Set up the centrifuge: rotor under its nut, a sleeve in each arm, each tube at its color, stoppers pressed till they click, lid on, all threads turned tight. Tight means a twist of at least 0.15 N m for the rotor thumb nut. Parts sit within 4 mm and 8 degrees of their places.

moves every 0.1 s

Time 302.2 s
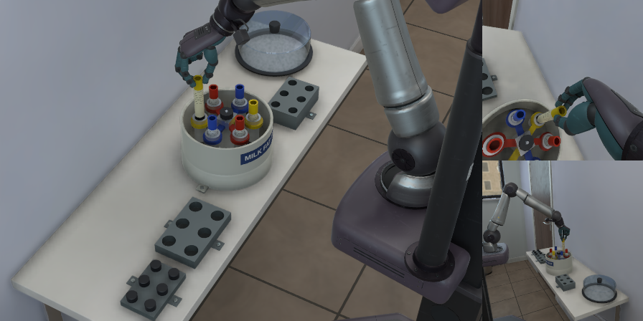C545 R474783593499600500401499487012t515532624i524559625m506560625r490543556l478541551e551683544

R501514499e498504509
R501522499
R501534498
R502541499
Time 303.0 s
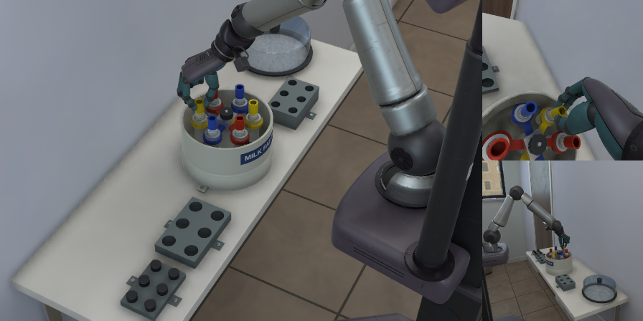C545 R474800592499600500401499487012t514532624i524559625m506560625r490543556l478542551e547689552

hold
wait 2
R501499500t501508498i499496499m500496499
R501497500t501500500i500499500m500499500
R501490499500497500500t500498500i500502500m500502500
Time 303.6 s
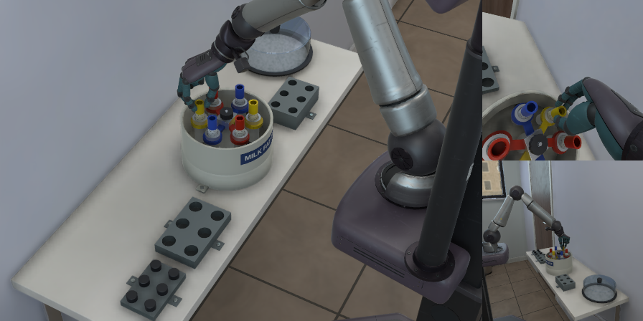C545 R474800592499600500401499487015t515531624i524560626m506560625r490543556l478542551e547689552

R500481497500494500500t500496500i500504500m500504500
R497468489500489500500t500493500i500509500m500508500r500499502l500499501
R495462479500485500500i500509500m500508500r500500504l501498505
R490471462500481500500t500497500i500505500m500505500r500499504l500499503
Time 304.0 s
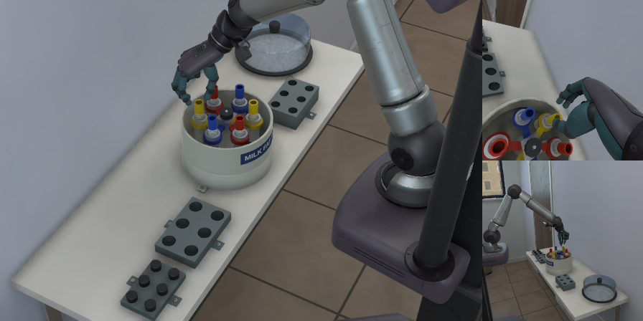C545 R473791589499600500403499476030t515524624i524569626m506569625r490543559l478541554e548687549

R486487449500479500500l501498505e501495489
R483506438500477500500m501500500r500497504
R482516434500476500500r500498504l501499504
R481522432500476500500r500499505l500500502
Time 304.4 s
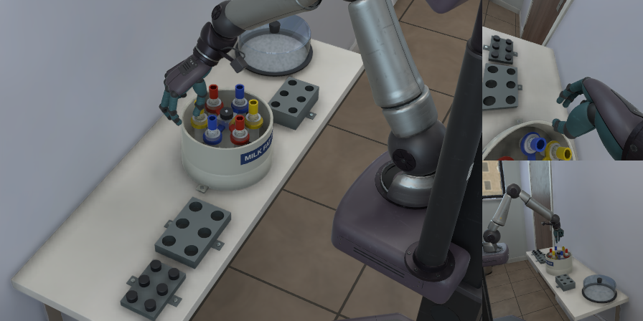C545 R468792570499600500412499453030t515524624i524569626m507569625r490540564l479539558e547686546

R482524432500476500500r500500502l500500502
R482525432500476500500r500500502l500500501
R482525432500476500500
R481524432500476500500e473516498
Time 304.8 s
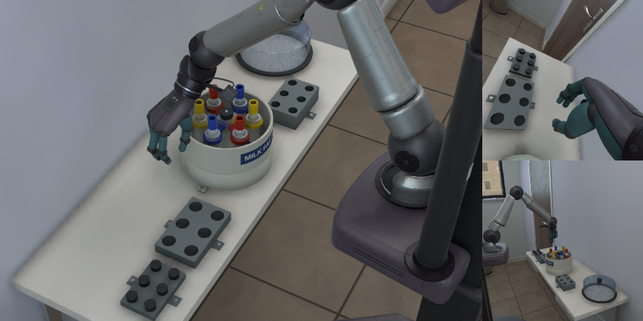C545 R461800549500600500427499432030t515524624i524569626m507569625r490540566l479539560e540689544

R481524432500476500500
R481524433500476500500
R482524433500476501500
R482525432500476501500
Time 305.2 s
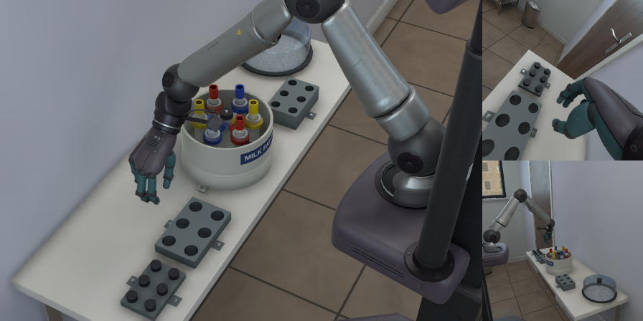C545 R455807528500600500447500415030t515524624i524569626m507569625r490540566l479539560e531694542

R482525432500476500500
R482525432500476500500e463529482
R482524433500476500500
R482525433500476500500
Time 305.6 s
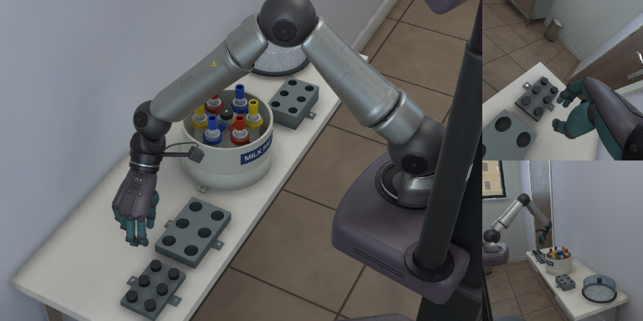C545 R449815507500600500471500404030t515524624i524569626m507569625r490540566l479539560e520703537

R483525435500477500500e464536465
R485527442500479500500e467537464
R488527453500482501500e471535465
R492524468500486501500e479529472
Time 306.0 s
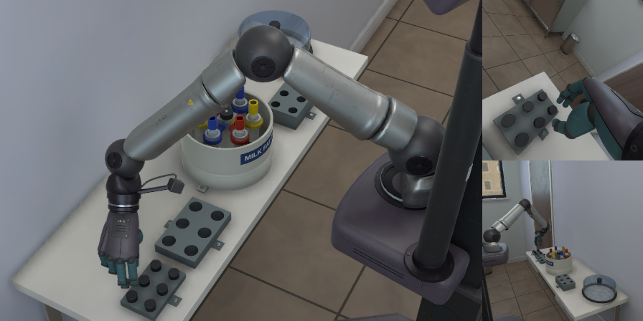C545 R444824489500600500493500400030t515524624i524569626m507569625r490540566l479539560e509713526

R496520481499490501500e485522480
R499512491
hold
R501501500500499500500
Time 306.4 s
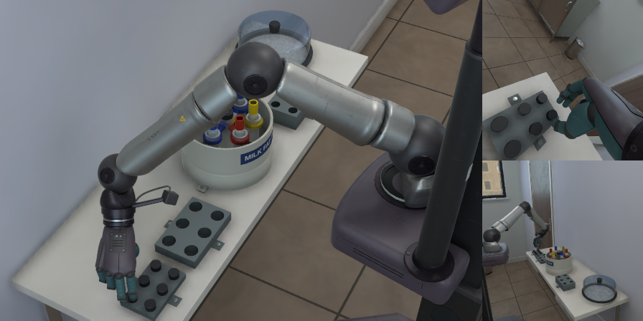C545 R443828486500600500500500400030t515524624i524569626m507569625r490540566l479539560e506719521

hold
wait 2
R501504500
R501508500
R501514500
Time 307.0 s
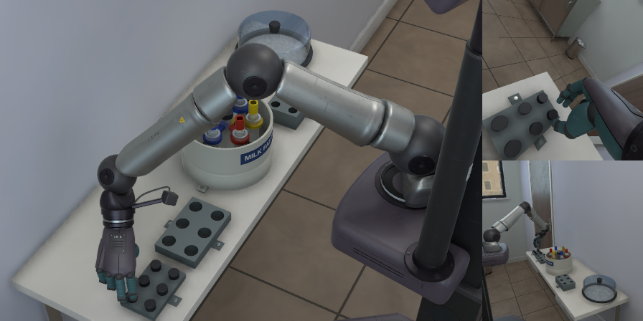C545 R443829486500600500500500400030t515524624i524569626m507569625r490540566l479539560e505720521

R501517501
R502515501
R501512501t500505500i500494500m500495500
R502508500
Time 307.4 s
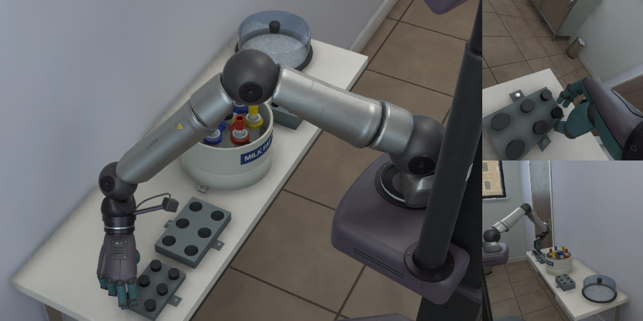C545 R443834486500600500500500400028t515525624i524568626m507568625r490540566l479539560e504723521

R501506500t500505500i500494500m500495500
Rt500504500i500494500m500495500
Rt500504500i500494500m500495500
Rt500501500i499498500m500499500
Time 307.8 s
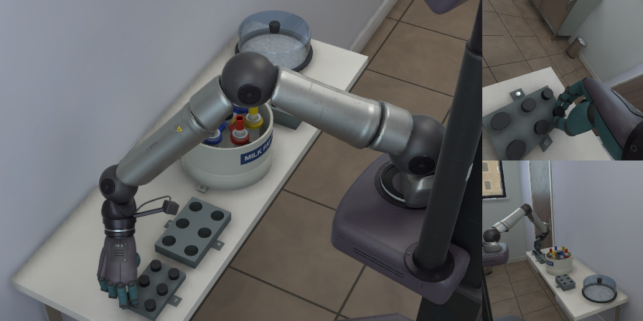C545 R443836486500600500500500400018t515529625i524561626m507562626r490540566l479539560e503724521

Rt501508497i499497498m499498498r500500499l500500499
Rt502515495i499494497m499495497r500500497l501500497
Rt502518494i499492497m499493497
R502499500t502516495i498491497r500500497l501501497
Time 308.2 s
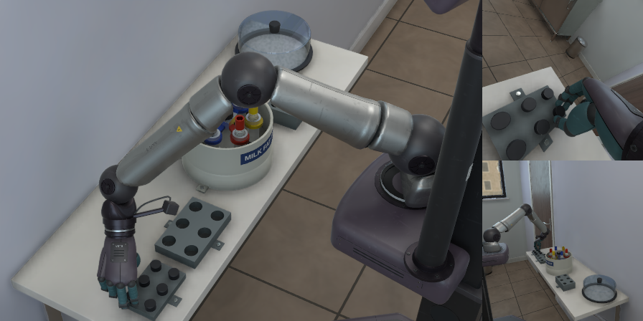C545 R443836486500600500500500400016t515531624i524561625m506562625r490540564l479539557e503724521

R502492500r500500497l501500497
R502483502500501500500r500500497l500500498
R507473510500504500500r500500497l500500498
R513466520500508500500
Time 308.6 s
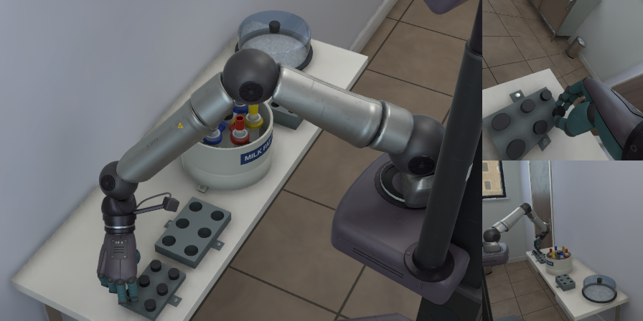C545 R443832486500600500499500400016t515531624i524561625m506562625r490540560l479539554e504721521

R521463535500512500500r500501497l500501498e526459521
R528463547500516500500
R533465555500518500500
R536468559500518500500t501515495r500501499l500501499
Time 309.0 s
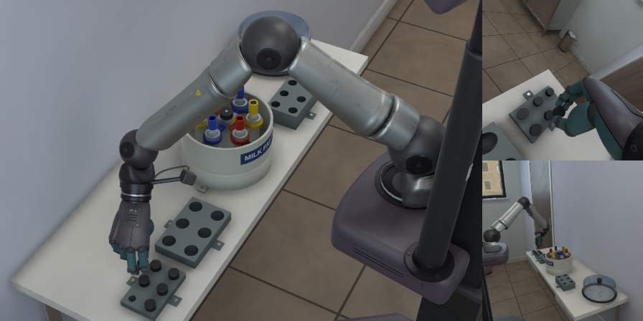C545 R450821499500600500484500401016t515531624i524561625m506562625r490541558l479540552e514707528

R537470560500518500500
R538471561500518500500
R538472562500519500500t502515496i499490497r499501499l500501499e542468520
R537472562500519500500e542471518
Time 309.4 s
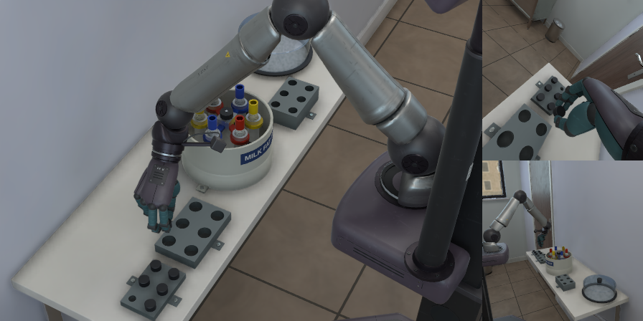C545 R461812518499600500465500406016t514531624i524561625m506562625r490542557l478542552e526695535

R537472562500519499500
R537472561500518499500
R537472561500519499500
R537472561500519500500
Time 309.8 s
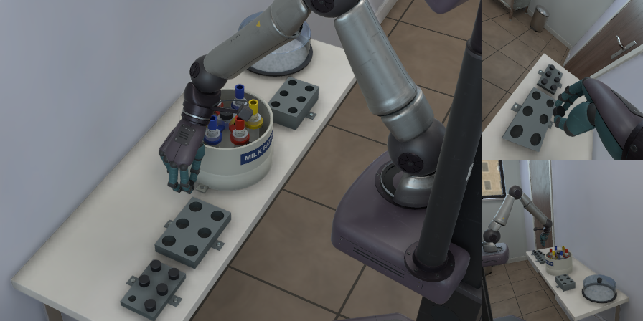C545 R472803537500600500447500415016t514531624i524561625m506562625r490542556l478542551e539687539

R537472562500519500500
R538472562500518500500
R538472562500518500500
R538473561500518499500
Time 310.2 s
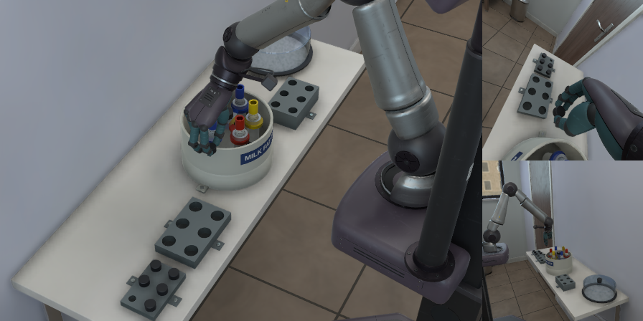C545 R484795556499600499431499428016t514531624i524561625m506562625r490542556l478542551e550682539

R537473562500519499500
R537475562500519499500
R538478563500519500500e518496507
R538484562501518500500e514499511
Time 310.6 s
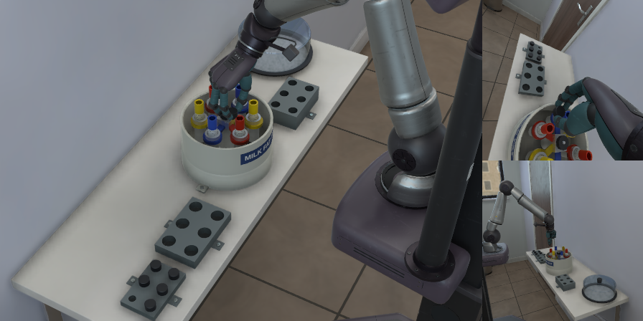C545 R495787576500600499418500443016t514531624i524561625m506562625r490542556l478542551e556680540

R534497555501517500500
R528509545500514500500
R518517530500511500500
R511518516500507500500
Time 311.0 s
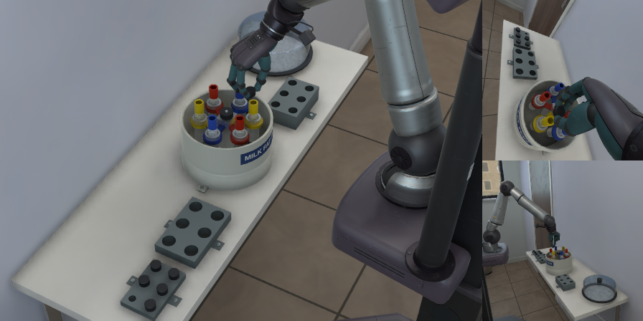C545 R504788591500600499409499458016t514531624i524561625m506562625r490542556l478542551e557681545

R505513506
hold
R502502500501501500500
hold
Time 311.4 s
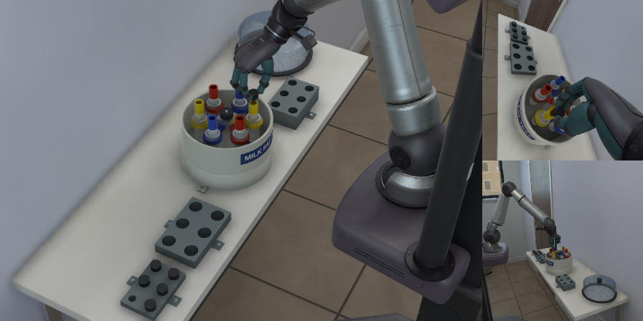C545 R505791593500600500408500461016t514531624i524561625m506562625r490542556l478542551e557682547

hold
hold
R500502499
R499503499501500500500
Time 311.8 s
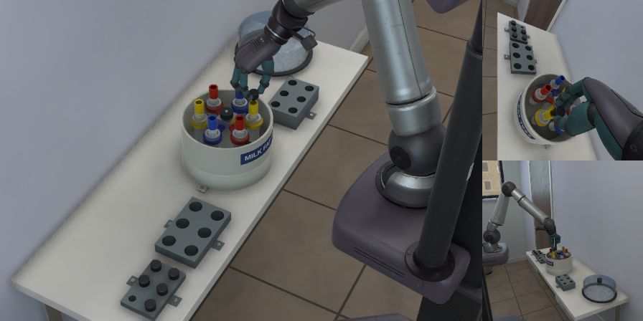C545 R505791593500600500408500461016t514531624i524561625m506562625r490542556l478542551e557682546

R499504498
R499504499501500501500
R500505499
R501507499
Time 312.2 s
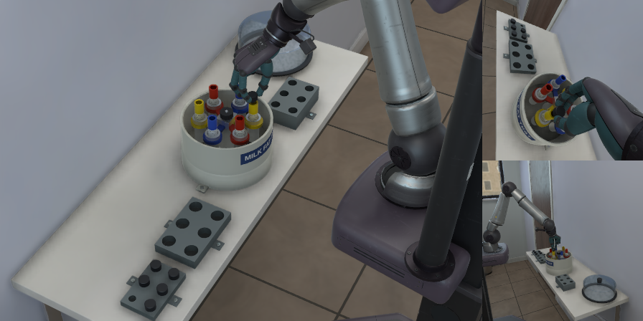C545 R505793593499600501408500461016t514531624i524561625m506562625r490542556l478542551e556682547

R501508499
R502509499
hold
R501508500
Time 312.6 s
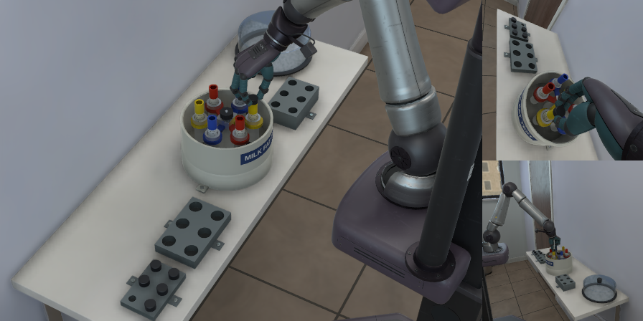C545 R505795593499600501408499461015t514531624i525561625m505561625r490542556l478542551e556683548

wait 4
R501501500t501508498i498495499m500497499
R501500500t500501500i500500501m500500501
R501498500t500498500i500502500m500502500
R501495500t500496500i500504500m500504500
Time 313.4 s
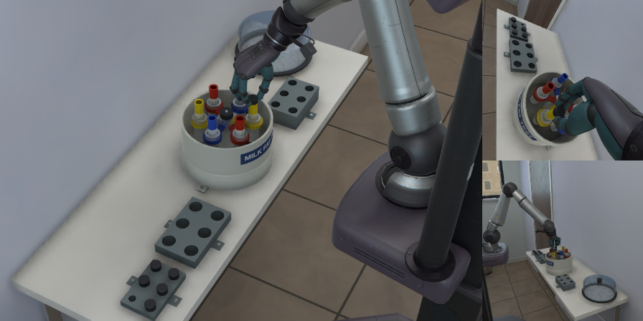C545 R505795593499600501408500461018t514529624i525562626m505563626r490542556l478542551e555683548

R501488500499500499500t501495500i500507499m500506499r500499502l500499501
R499482499r501497503l501498505
R492481496t501498500m501503500r500499506l500499503
R485486493t501500500i499501500r500500504l501499505
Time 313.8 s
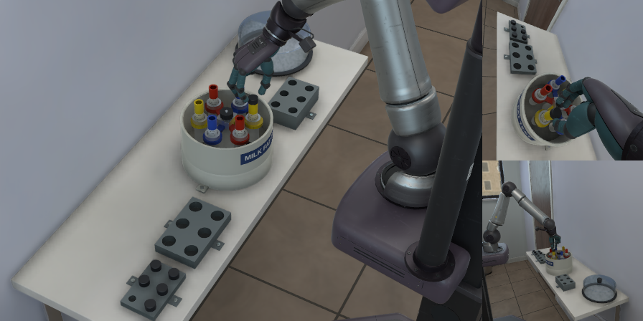C545 R504791593500600500408500461029t514525624i525569625m506568625r490540560l478540555e556682546

R483497493r500499503l501499504
R486508494r500500502
R493520496r500500502l500500502
R498527498r500500502l500500501
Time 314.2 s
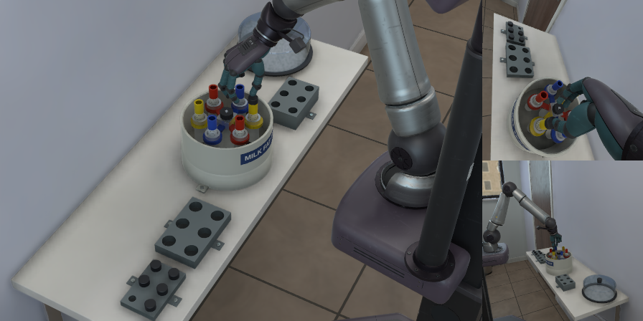C545 R499792591500600500408500461029t515525624i523569625m506569625r490540564l479540558e554683546

R501523499r500500502
hold
hold
Rt498498502l500500501
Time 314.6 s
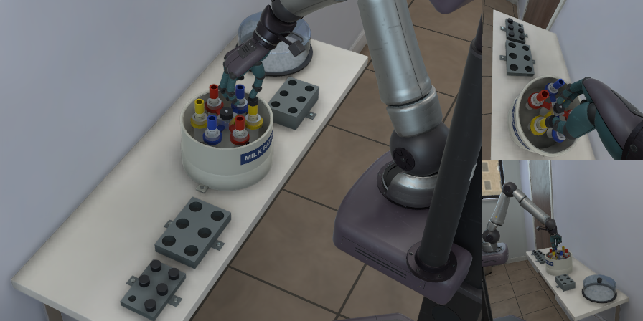C545 R500793591501600501408502462027t517527622i523569625m506569625r490540565l479539559e553683546

Rt497498503
hold
R500519499498499502500t497497503
R500515499
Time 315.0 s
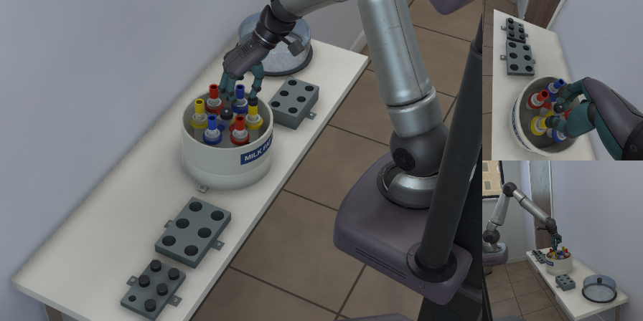C545 R500793591502600502408502462027t516527624i523569625m506569625r490540566l478539560e553683546

R500510499t497497502
R500503499t496497502
R501496499t496496501
R501489499
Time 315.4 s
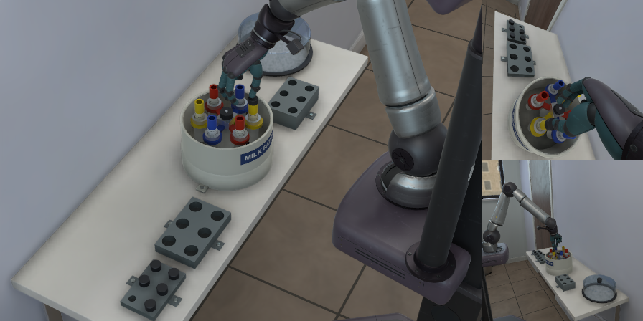C545 R499792590502600501408502461030t514524626i523569625m506569625r490540566l478539560e554683546

R499484496t498498500
R493482484499501502500t500500499
R486487469t502502499
R478498455500502501500
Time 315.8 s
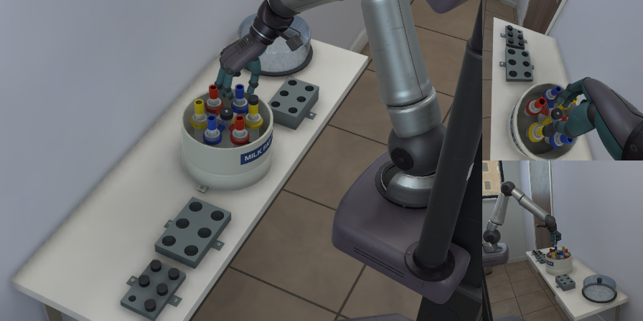C545 R497788587500600500408500461031t513523625i523569625m506569625r490540566l478539560e556681542

R473509447
R470518442500502500500t501501500
R470523441t501500500e494500491
R470526441500502500500
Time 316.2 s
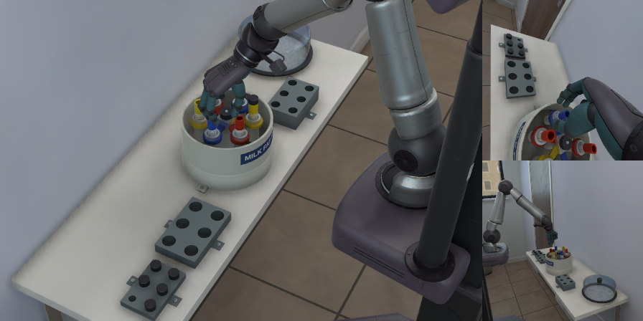C545 R488792570500600500407500463029t515525625i523569625m506569625r490540566l478539560e555680537

R471527442
R471528442500502501500
R471528442500502500500
R471527442
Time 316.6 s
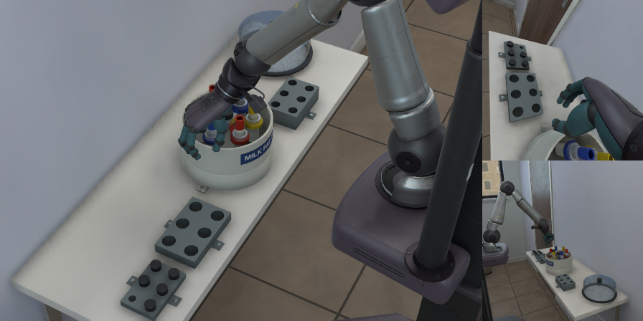C545 R478800552500600500406500465030t515524625i523569625m506569625r490540566l478539560e551681535

R471528442500502500500
R471527442500502501500
R471528443500502501500
R471528443500502501500
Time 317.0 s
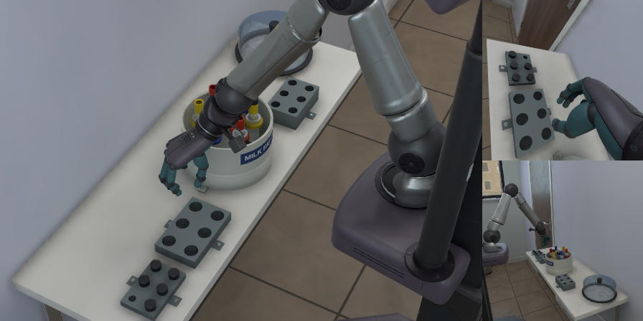C545 R469809534500600500406500467030t515524625i523569625m506569625r490540566l478539560e542685534

R471529443
R472530444500502500500
R473530446
R477530452500502500500
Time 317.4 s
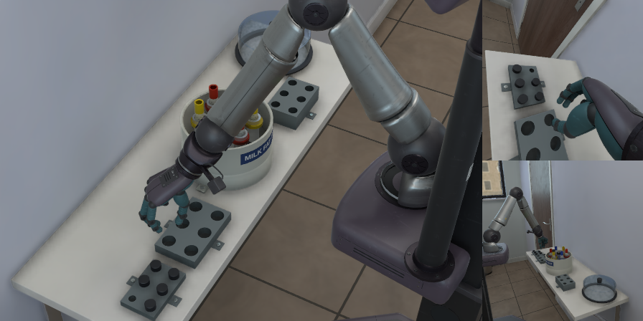C545 R459819516500600500405500469030t515524625i523569625m506569625r490540566l478539560e530692531

R481528461
R487523474
R492517485
R497510493
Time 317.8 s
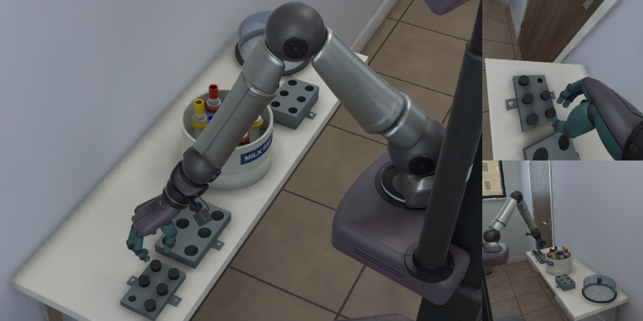C545 R454827506501600500405501470030t515524625i523569625m506569625r490540566l478539560e521698519

hold
R500501499
hold
hold
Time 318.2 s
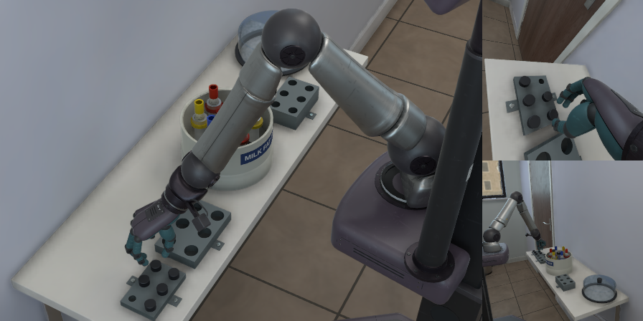C545 R453828505500600500405500470030t515524625i523569625m506569625r490540566l478539560e520699517

hold
R501504500
R502508500
R502514500
R502517500
